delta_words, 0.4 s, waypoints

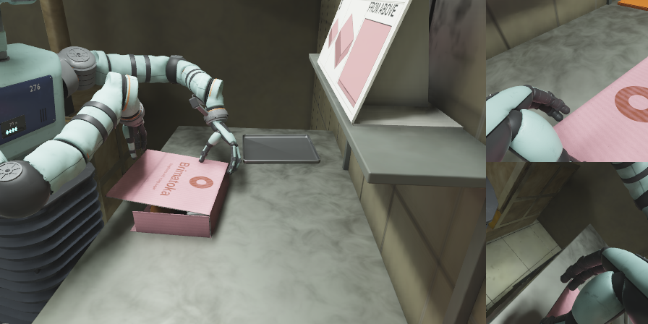R -274 368 842, 0 100 0, -1 0 100, 46, tips 13 10 105, 18 69 106, 3 69 105. L -69 408 839, -37 83 -41, -91 -24 33, 70, tips 12 2 105, 18 -80 105, 4 -81 105. Base. Camera 1327, 0 43 90, 100 0 0

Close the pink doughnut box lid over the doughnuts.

R right 0 open 1t500499500i500500500m500500500 L right 1 down 2 near 1 tipaway 0 close 1t500498500i500500500m500500500 B500500500
